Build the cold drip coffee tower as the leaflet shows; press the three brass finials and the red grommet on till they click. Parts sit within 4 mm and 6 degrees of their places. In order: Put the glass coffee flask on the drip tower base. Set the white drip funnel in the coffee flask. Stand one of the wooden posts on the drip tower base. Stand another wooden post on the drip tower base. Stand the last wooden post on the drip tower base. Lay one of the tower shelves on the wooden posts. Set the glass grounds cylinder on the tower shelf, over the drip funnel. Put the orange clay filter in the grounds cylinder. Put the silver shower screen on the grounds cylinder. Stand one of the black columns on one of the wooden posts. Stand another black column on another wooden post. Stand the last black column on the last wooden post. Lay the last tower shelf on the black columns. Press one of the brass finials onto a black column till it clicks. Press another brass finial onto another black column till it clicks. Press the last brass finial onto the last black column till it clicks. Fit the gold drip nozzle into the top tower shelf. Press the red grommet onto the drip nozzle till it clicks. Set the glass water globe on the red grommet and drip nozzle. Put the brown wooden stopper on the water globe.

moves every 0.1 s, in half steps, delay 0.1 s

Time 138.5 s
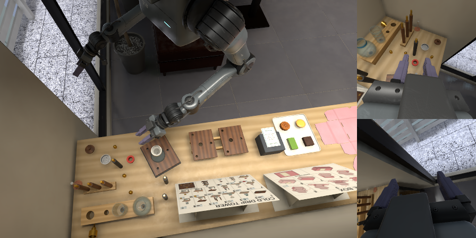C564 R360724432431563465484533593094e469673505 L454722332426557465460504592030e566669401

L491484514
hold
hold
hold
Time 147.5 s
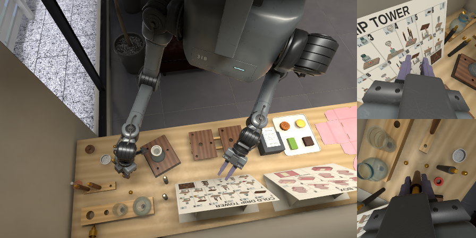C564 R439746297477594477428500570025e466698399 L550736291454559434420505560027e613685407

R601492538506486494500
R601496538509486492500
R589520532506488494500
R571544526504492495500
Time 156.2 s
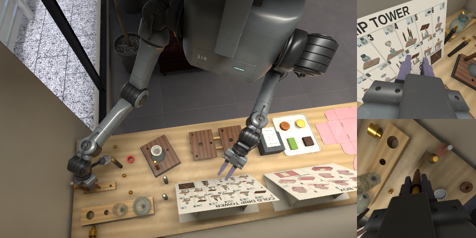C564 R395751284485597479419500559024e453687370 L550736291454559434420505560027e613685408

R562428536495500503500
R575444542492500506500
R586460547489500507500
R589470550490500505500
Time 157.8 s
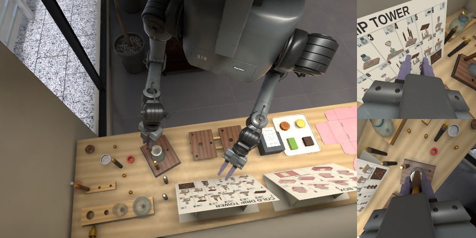C564 R468722326481595475419500559024e472697426 L550736291454559434420505560027e613684407

R561578533
R543594524
R526602516
R515602511
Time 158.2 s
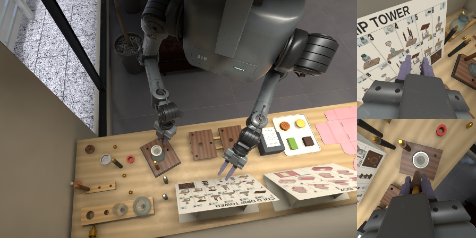C564 R482737334484596478420500559024e460693430 L550736291454559434420505560027e613684408

R509582505503500499500
R503560503
R502534501
hold
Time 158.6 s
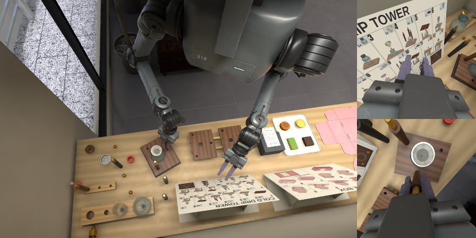C564 R484755335485597479420500559024e451691426 L550736291454559433420505560027e613684408

hold
hold
R502506501
R501512503499500502500
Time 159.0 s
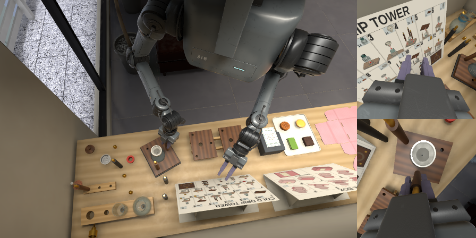C564 R484756335485597479420500559024e451691426 L550736291454559434420505560027e613684408

R499514502
R497518501
R500522500
R500522500
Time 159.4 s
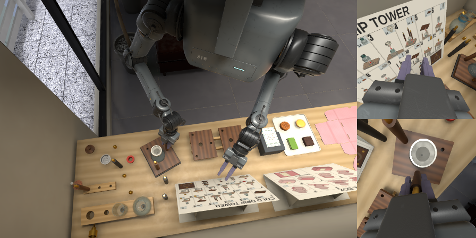C564 R484759336484596479420499559024e448690424 L550736291454559433420505560027e613684408

R500514500
hold
hold
R501500503500498500512
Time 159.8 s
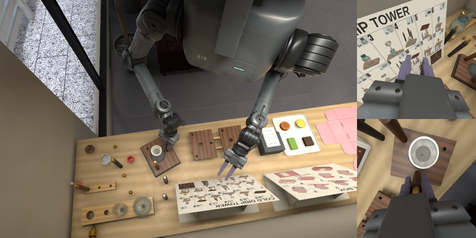C564 R484763336484596479420499559024e447690422 L550736291454559433420505560027e613684408

hold
R500500500500500500500
hold
hold
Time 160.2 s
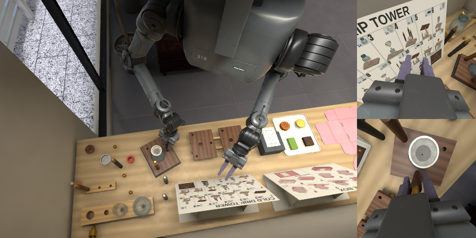C564 R484763336484596479419499559036e447690422 L550736291454559434420505560027e613684408

hold
hold
hold
hold
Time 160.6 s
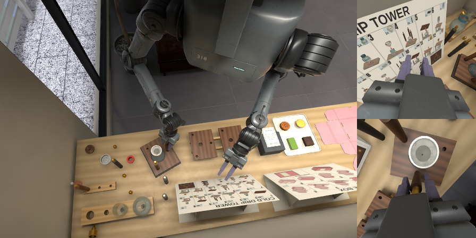C564 R484763336484596479419499559036e447690422 L550736291454559434420505560027e613684408

hold
hold
R500476500
R500452500
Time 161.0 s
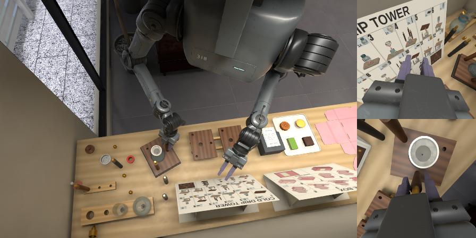C564 R484762336484596479419499559036e447690422 L550736291454559433420505560027e613684408

R500444500
R500444500
R500444500
R500442500
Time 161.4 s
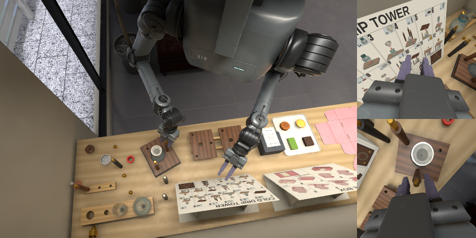C564 R484750336484596479419500559036e451690427 L550736291454559434420505560027e613684407

R495436496
R486430491
R460432481
R430442468
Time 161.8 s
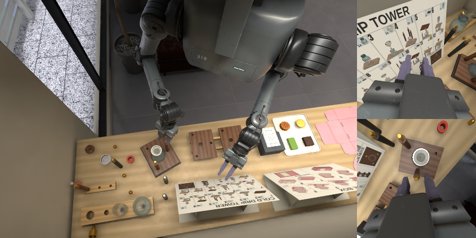C564 R482735334484596479419500559036e459693431 L550736291454559434420505560027e613684407

R412462460495500503500
R402482457492500506504
R397496456493500508500
R398502452494500506500
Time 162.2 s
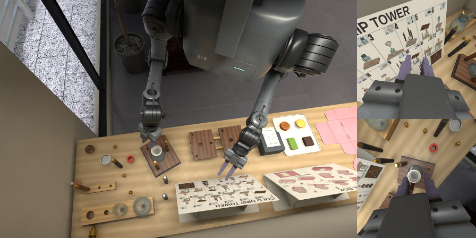C564 R462728327482595476419500559036e474697429 L550736291454559434420505560027e613684408

R398506450492500504500
R400508452494502505500
R398508452494502506500
R396506449494500506500
